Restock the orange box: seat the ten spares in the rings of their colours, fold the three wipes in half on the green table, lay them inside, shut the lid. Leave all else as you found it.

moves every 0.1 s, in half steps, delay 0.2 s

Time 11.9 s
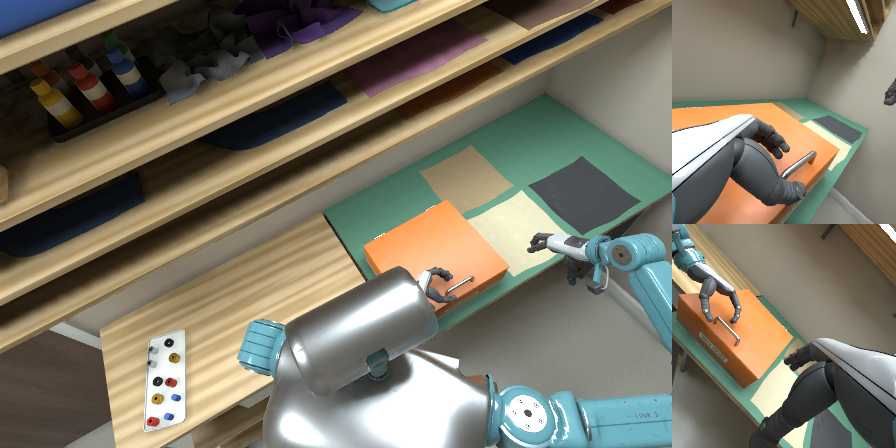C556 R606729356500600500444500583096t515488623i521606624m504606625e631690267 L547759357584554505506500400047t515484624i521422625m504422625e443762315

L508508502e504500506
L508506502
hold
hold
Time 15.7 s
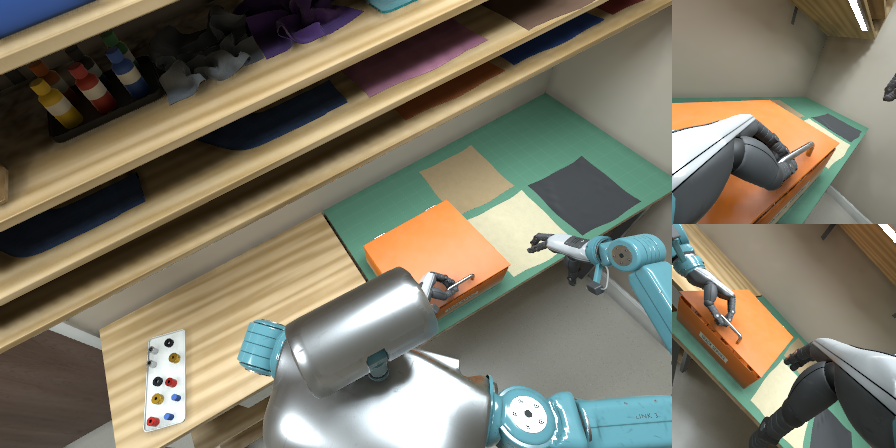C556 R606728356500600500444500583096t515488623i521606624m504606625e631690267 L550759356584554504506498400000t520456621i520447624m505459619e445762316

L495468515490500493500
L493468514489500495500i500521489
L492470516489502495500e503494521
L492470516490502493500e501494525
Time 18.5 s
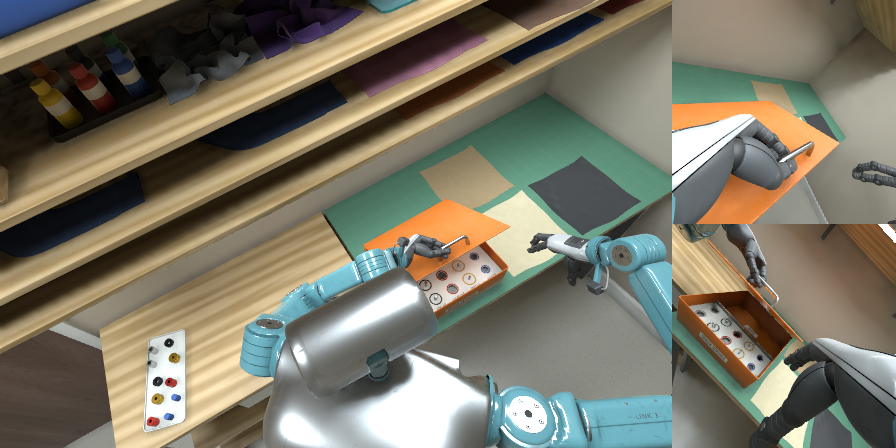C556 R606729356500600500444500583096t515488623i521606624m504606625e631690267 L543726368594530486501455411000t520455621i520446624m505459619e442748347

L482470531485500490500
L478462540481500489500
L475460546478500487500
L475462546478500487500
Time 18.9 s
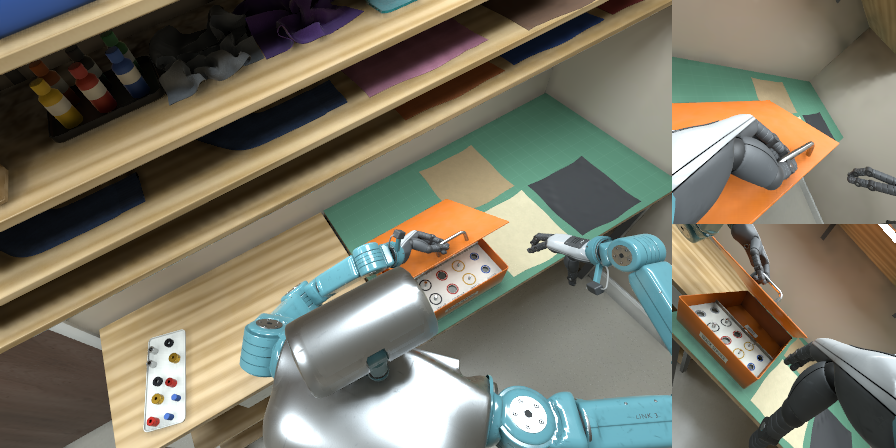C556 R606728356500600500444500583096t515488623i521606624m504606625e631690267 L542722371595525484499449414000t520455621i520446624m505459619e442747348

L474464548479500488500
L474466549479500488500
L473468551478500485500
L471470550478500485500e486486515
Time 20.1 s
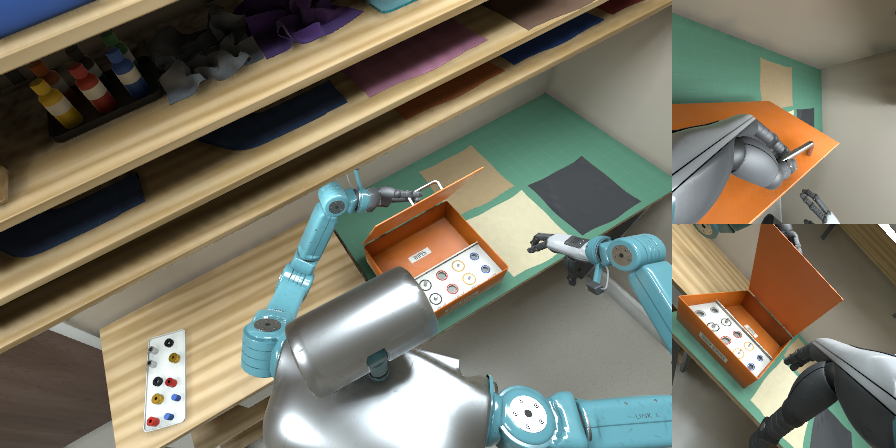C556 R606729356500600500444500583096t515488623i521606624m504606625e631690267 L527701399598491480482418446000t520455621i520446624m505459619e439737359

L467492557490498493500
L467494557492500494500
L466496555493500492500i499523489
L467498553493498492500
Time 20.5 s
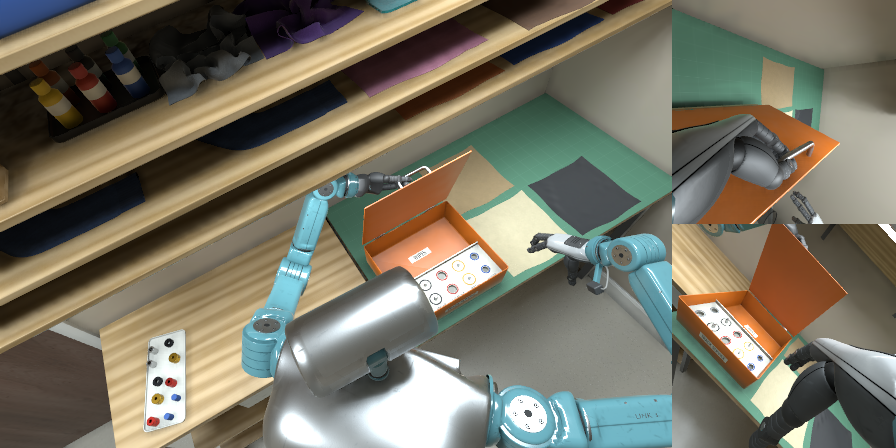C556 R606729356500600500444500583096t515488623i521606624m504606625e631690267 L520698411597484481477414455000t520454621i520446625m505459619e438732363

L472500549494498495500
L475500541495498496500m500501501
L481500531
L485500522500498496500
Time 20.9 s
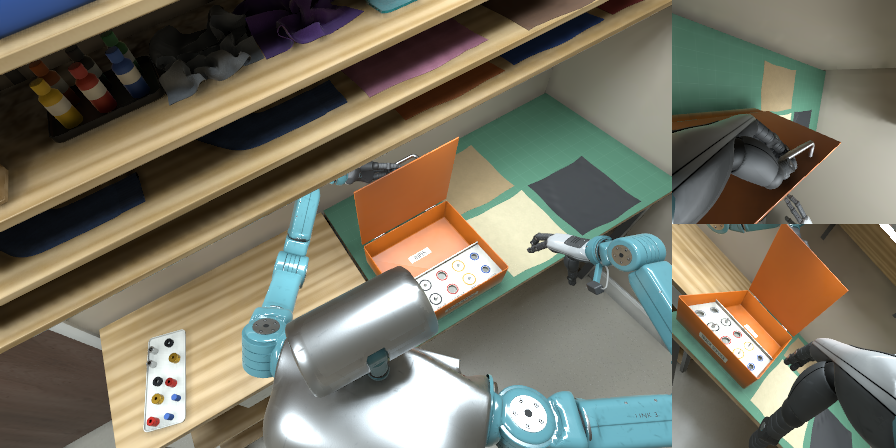C556 R606729356500600500444500583096t515488623i521606624m504606625e631690267 L514698422596479482474412461000t520454620i521444625m505459618e438727365

hold
L496498505
hold
hold
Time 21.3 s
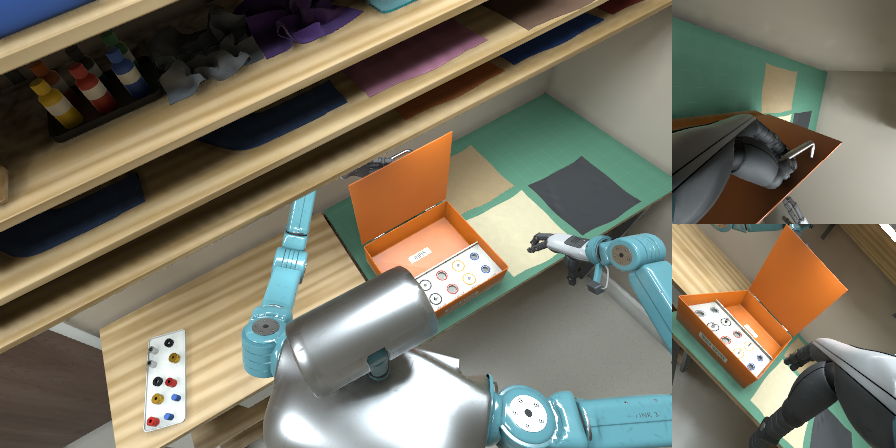C556 R606729356500600500444500583096t515488623i521606624m504606625e631690267 L512698425596478482472411463000t520454621i521444626m505459619e438726366

L497496501
L494496504
L492496507504496497500
L491496509
L490496511
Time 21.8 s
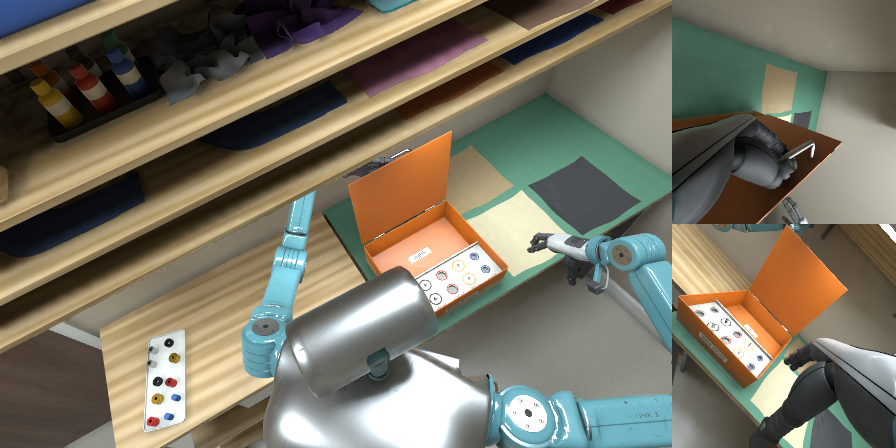C556 R606729356500600500444500583096t515488623i521606624m504606625e631690267 L512698426596477483472411464000t520454620i521444626m505459619e438726366

L490496511504496497500
L488494510
L488494510
L488496512505496498500
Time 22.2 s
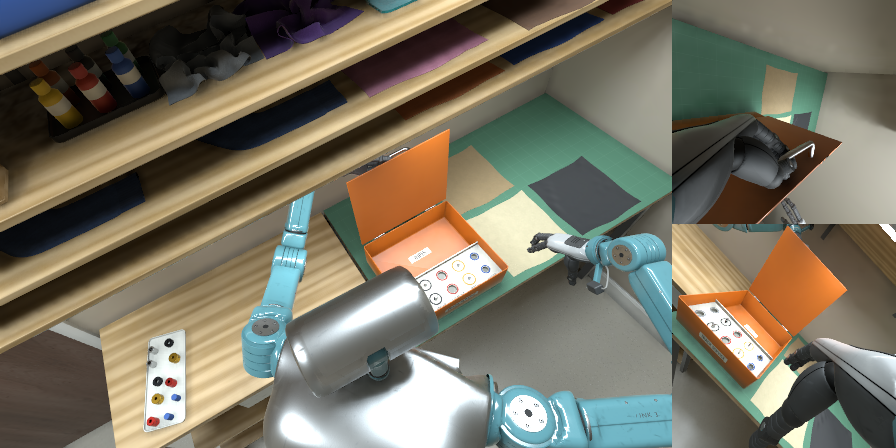C556 R606729356500600500444500583096t515488623i521606624m504606625e631690267 L511698428596477483472411464000t520453620i520444626m505459619e438725367

L488496510504496497500
L490496511
L490496511
L488496510505496498500
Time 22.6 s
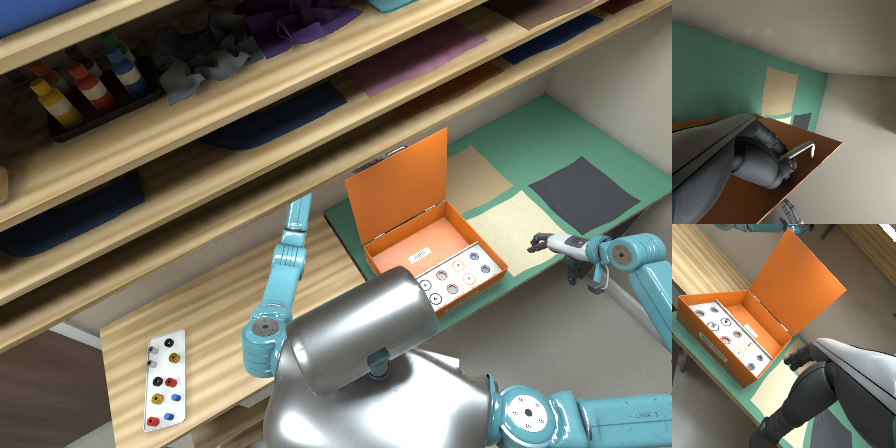C556 R606729356499600500444500583096t515488623i521606624m504606625e631690267 L509699430596476484472410466000t520453620i520443626m505459619e438723368

L490496511504496497500
L490496511
L490496511504496497500
L490496511504496497500
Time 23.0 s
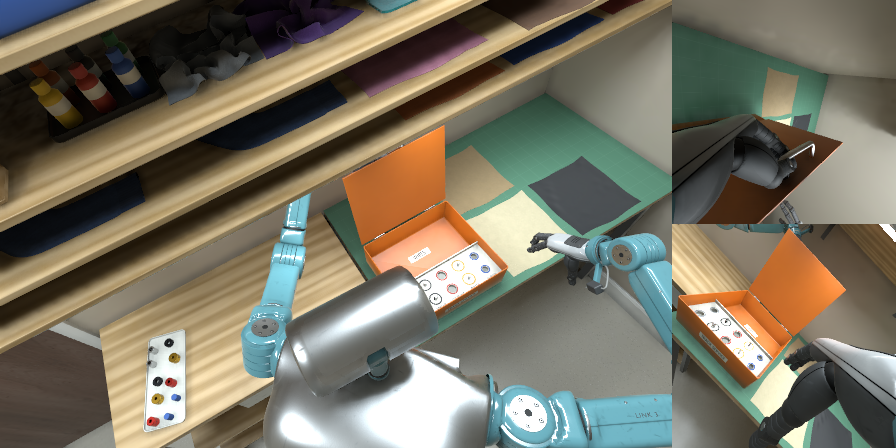C556 R606729356500600500444500583096t515488623i521606624m504606625e631690267 L508699432596475484471410466000t520453620i520443626m505459619e437722368

L490496511
L490496511504496497500
L489496513
L498500499500500500500
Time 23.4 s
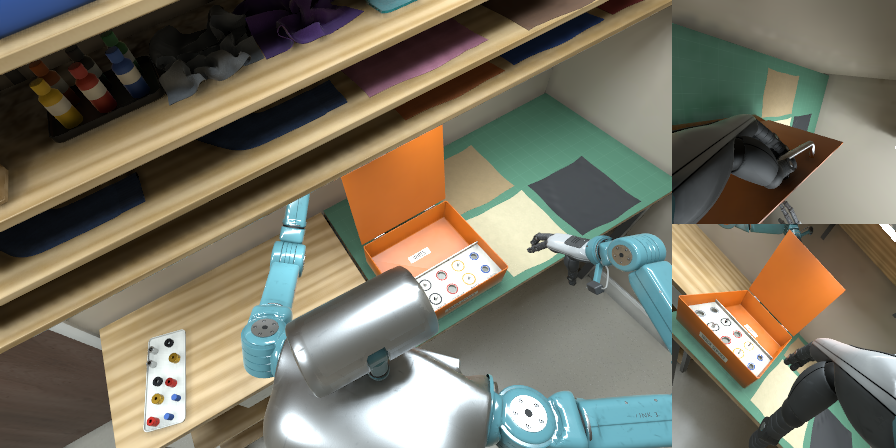C556 R606729356500600500444500583096t515488623i521606624m504606625e631690267 L507700434595475484471410467000t520453620i520443626m505459619e438721369

hold
hold
hold
hold
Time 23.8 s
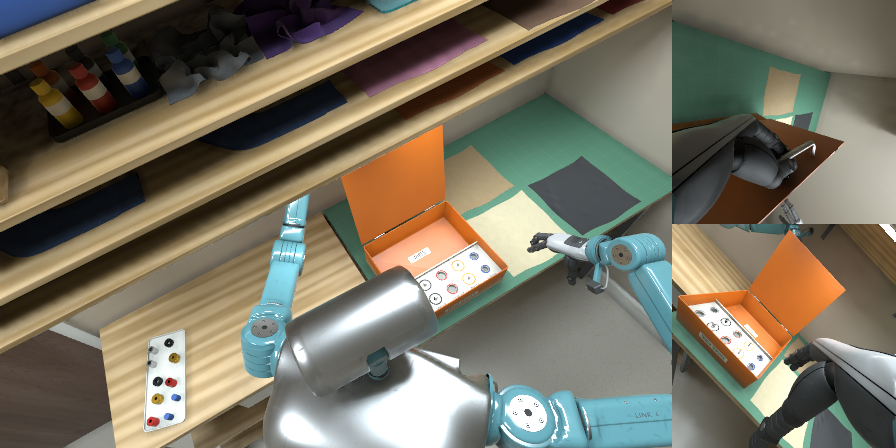C556 R606729356500600500444500583096t515488623i521606624m504606625e631690267 L507700434595475484471410469000t520454621i521444626m506459619e438721369

hold
Lt500488495i499513495m500501500
Lt501500500i500501500m500501500
Lt500501500i500499500m500499500
Lt499501499i500499499m500498500
Lt499501499i500498499m501497500
Lt499503500i500498500m501496501
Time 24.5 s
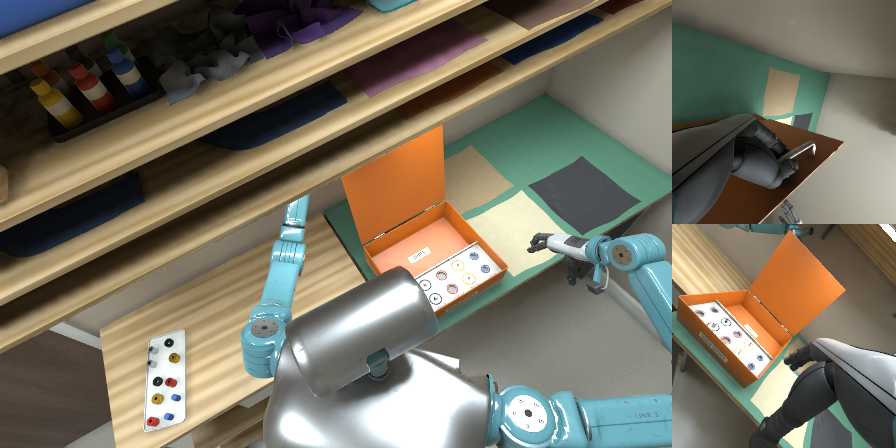C556 R606729356500600500444500583096t515488623i521606624m504606625e631690267 L507700434595475484471410468000t521456621i520442626m506458619e438721369

Lt497513503i501492500m502484504
L499500502t496520503i501486499m501477505
Lt496522503i500482498m500475505
Lt497514501i500490499m499485502
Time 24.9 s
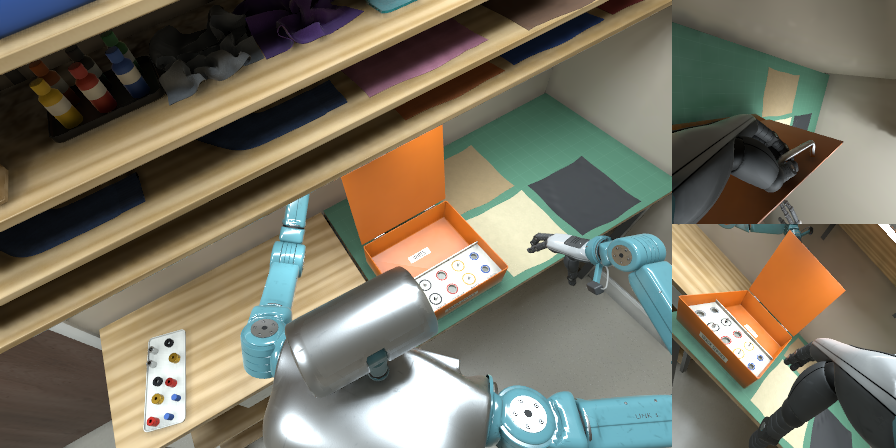C556 R606729356500600500444500583096t515488623i521606624m504606625e631690267 L507700434595475484471410467006t519463622i521435626m507449621e437721369

Li500497500m498490501
Lt499503500i500502501m498495501
Lm498496501
hold
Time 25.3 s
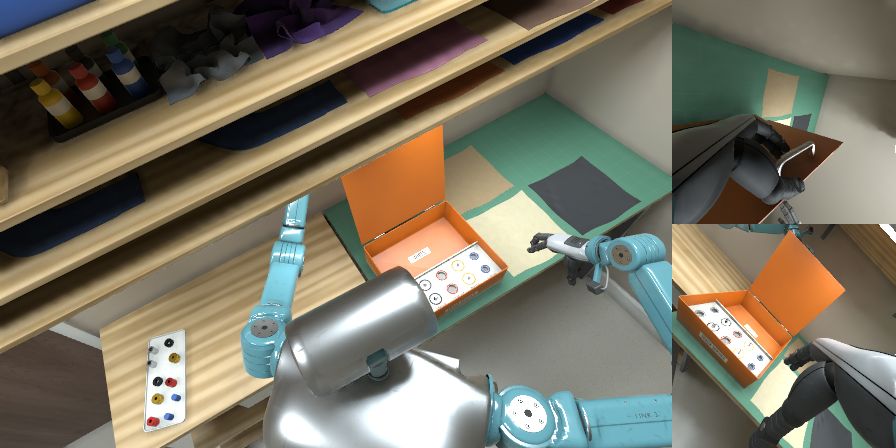C556 R606729356500600500444500583096t515488623i521606624m504606625e631690267 L507700434595475484471410467039t516480624i521423625m506429624e437721369

hold
hold
L479500497t500501500i500499500m500499500
L455500491
L426500484503502504500
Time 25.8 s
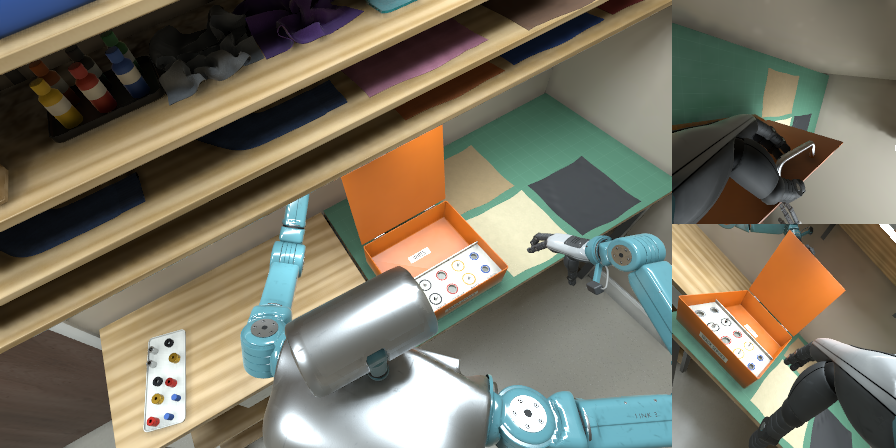C556 R606729356500600500444500583096t515488623i521606624m504606625e631690267 L507700434595475484471410467042t515482624i521425625m504425625e437722368

L407504477508502506500
L399508470514500507500
L400512464521500508500
L403516461524500510500
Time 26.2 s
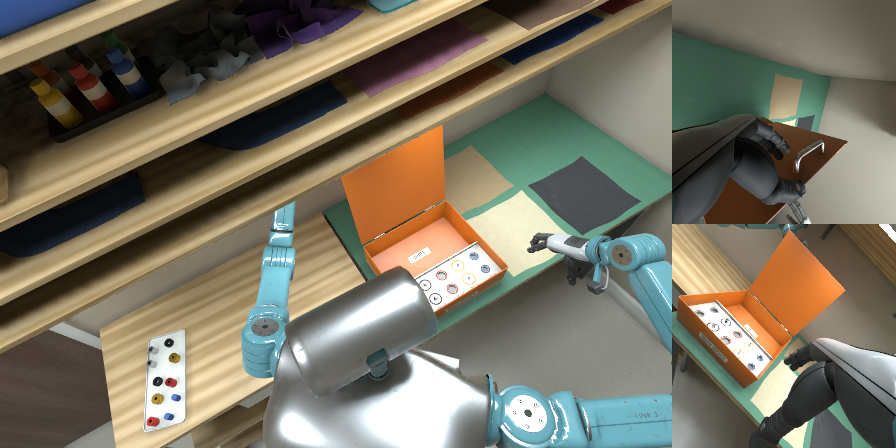C556 R606729356499600500444500583096t515488623i521606624m504606625e631690267 L491701430596478483473411464043t515482624i521424625m504424625e425726365

L407522459527500513500
L415526456529500514500
L423530453531502515500
L431536450531502518500
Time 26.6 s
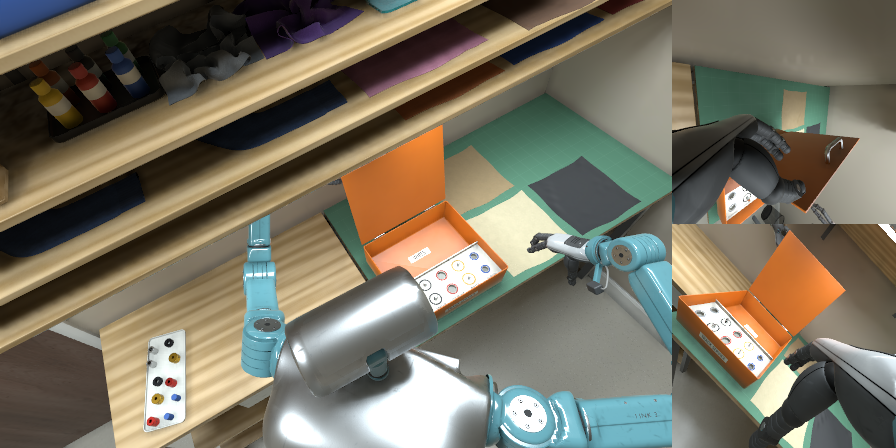C556 R606729356499600500444500583096t515488623i521606624m504606625e631690267 L470705421598489481481417448043t515482624i521424625m504424625e410731355

L434540452533500519500
L439538457533500519500
L443536461530502521500
L448534465523502527500
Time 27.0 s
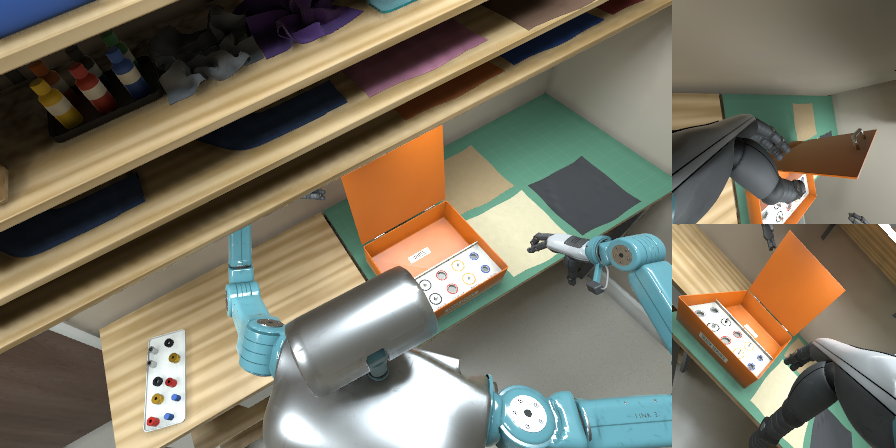C556 R606729356499600500444500583096t515488623i521606624m504606625e631690267 L456713411598506481491430430043t515482624i521424625m504424625e400737342

L451530472518500531500
L455528473515498532500
L459528475515498532500
L462526477515498534500
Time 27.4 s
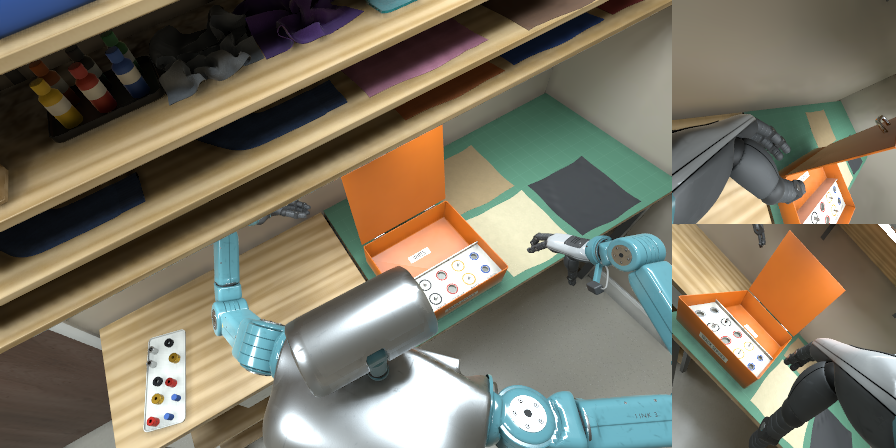C556 R606729356499600500444500583096t515488623i521606624m504606625e631690267 L446720405595526483502440420043t515482624i521424625m504424625e394737335

L464526478515500534500
L464526478515500534500
L462526477515498532500
L463524475517498533500
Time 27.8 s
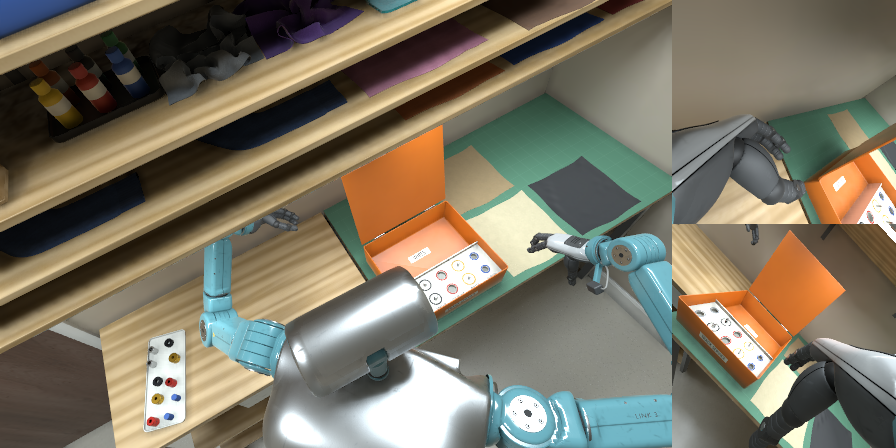C556 R606729356500600500444500583096t515488623i521606624m504606625e631690267 L436727400585552489517453413043t515482624i521424625m504424625e387736326

L461524474515498534500
L460524473512498535500
L456526472507496535500
L453526468503494535500
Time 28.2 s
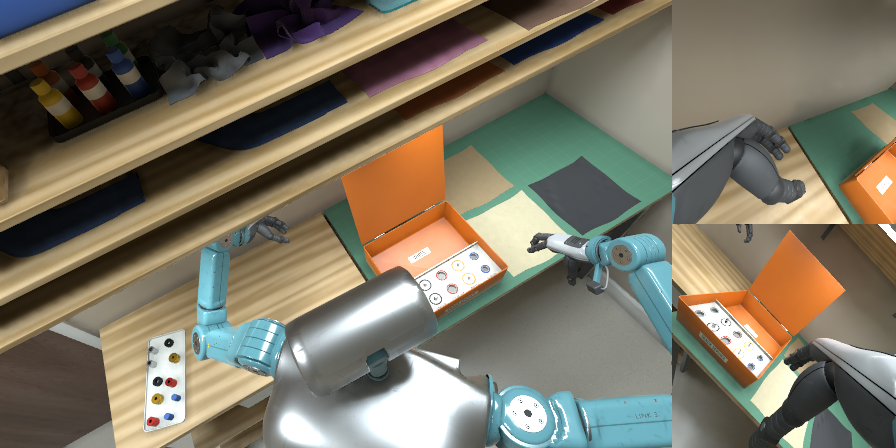C556 R606729356500600500444500583096t515488623i521606624m504606625e631690267 L427733395569572497528469409043t515482624i521424625m504424625e384737317

L451524467498492535500
L450524466498492537500
L446524465496492536500
L445524462496492536500
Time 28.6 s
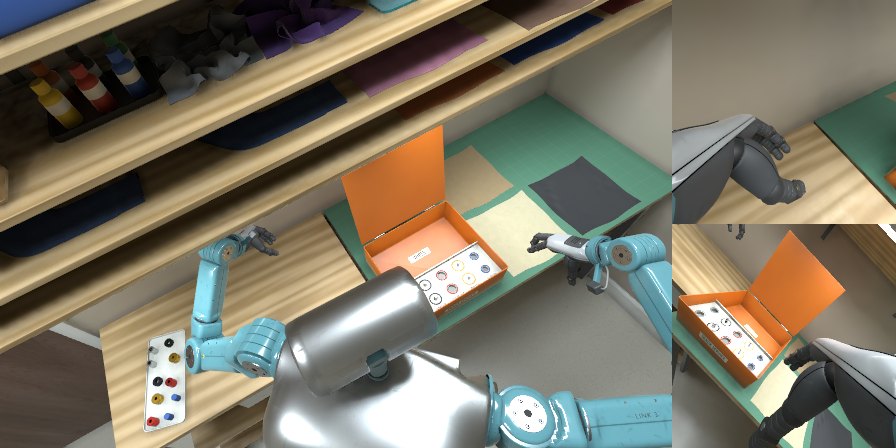C556 R606729356500600500444500583096t515488623i521606624m504606625e631690267 L418738389552585502538479410043t515482624i521424625m504424625e383736311

L443522461496490536500
L444522459496490536500
L442522458496492536500
L441522457496490536500
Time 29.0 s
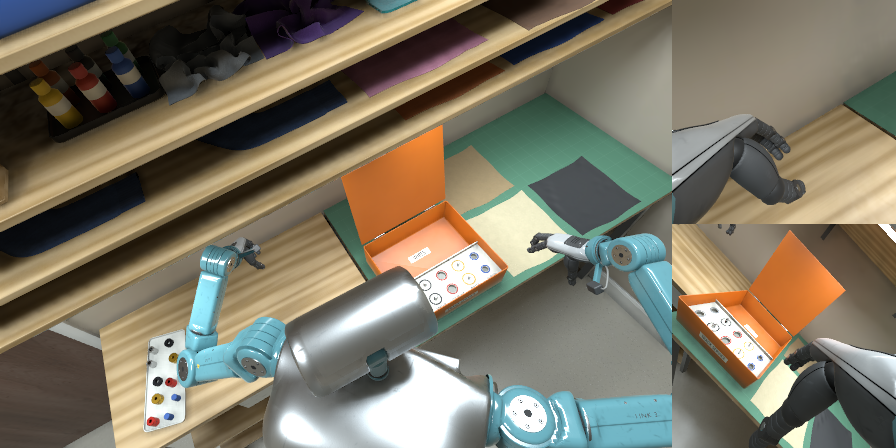C556 R606729356500600500444500583096t515488623i521606624m504606625e631690267 L406744381528596502548488413043t515482624i521424625m504424625e381735302

L438520454496488531500
L433520445497478519500
L432520435498468508500
L431518426499464502500
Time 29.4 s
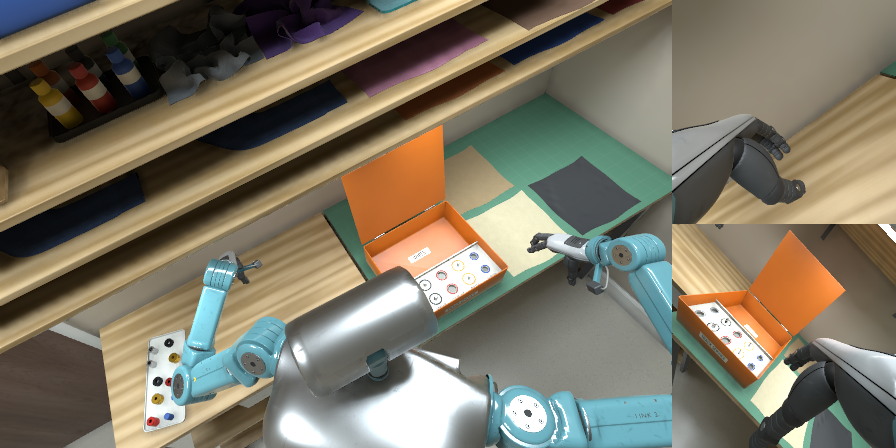C556 R606729356500600500444500583096t515488623i521606624m504606625e631690267 L390749371502600500558499418043t515482624i521424625m504424625e382734287

L437516420500466500500
L441516415500466500500
L443514412499468502500
L447512409497468501500e545494426
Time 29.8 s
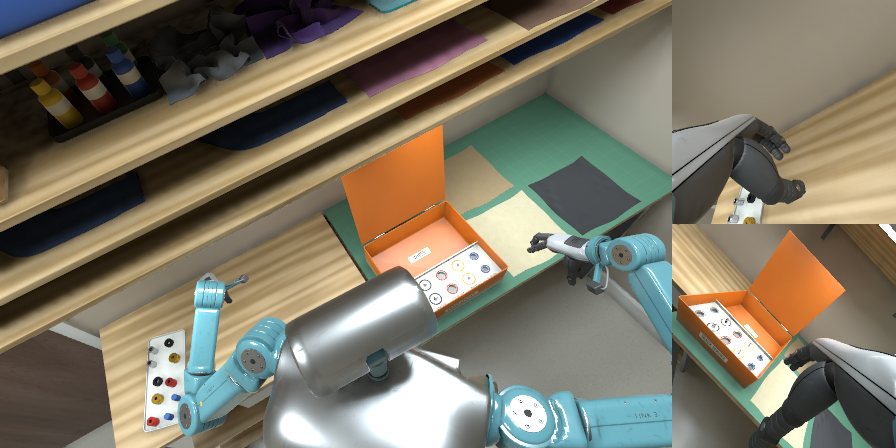C556 R606729356500600500444500583096t515488623i521606624m504606625e631690267 L376752355500600501576500435043t515482624i521424625m504424625e391738271

L448512410498470499500
L456510418500474500500
L463508431499478502500
L472504448499484502500
